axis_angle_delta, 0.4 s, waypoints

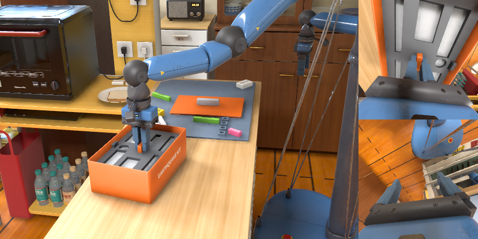R 145 -217 81, 0 0 -100, 0 100 0, 94. L 427 719 100, -1 0 -100, 100 8 -1, 14. Base. Camera -187 1695 707, 41 -81 -42, -90 -44 -3

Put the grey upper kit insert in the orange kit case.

right position: 0.0 0.0 0.0
left position: 0.1 0.1 -0.8; rotation: 0.77 -0.63 0.04 0.1; gripper: 0.6
base: 0.0 0.0 0.0
